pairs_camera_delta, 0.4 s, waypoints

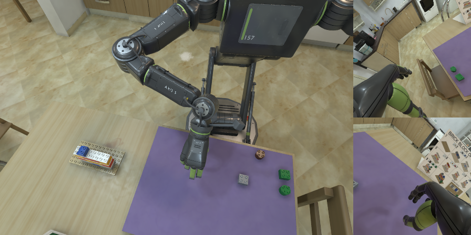R 70 162 669, 1 53 85, -26 82 -51, 39, tips 15 20 125, 24 74 126, 6 74 126, -10 40 66, -21 39 60. L 551 25 491, 0 53 85, 11 -84 53, 96, tips 15 12 123, 21 -106 124, 4 -106 125, -13 -107 122, -28 -104 102. Base. Camera 738, -1 -53 -85

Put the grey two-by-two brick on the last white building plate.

R: position x=+156 y=+28 z=+8 rotation rx=+0.2 ry=-0.6 rz=-0.4 grip=+1 thumb thumb_x=+0 thumb_y=+0 thumb_z=+0 index index_x=+0 index_y=+1 index_z=+0 middle middle_x=+0 middle_y=+0 middle_z=+0 ring ring_x=+0 ring_y=+0 ring_z=+0 little little_x=+0 little_y=+0 little_z=+0 | L: position x=+1 y=+0 z=+0
